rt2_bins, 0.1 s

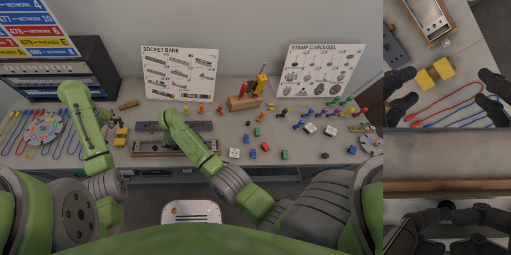R 423 74 38, 0 0 -100, 0 -100 0, 0, tips 1 -2 147, 18 11 108, -18 11 108, -18 -11 108. L 437 353 170, 0 0 -100, -85 53 0, 75, tips 18 46 147, 18 -46 147, -18 -46 146, -18 46 147. Base. Camera 98 0 801, 49 -1 -87, -2 -100 0

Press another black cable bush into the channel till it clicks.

0 128 115 132 128 128 128 250 128 129 128 128 128 128 128 128 128 128 128 128 128 128 128 128 128 128 102 128 128 128 128 128 128 128 128 128 128 128 128 128 128 128
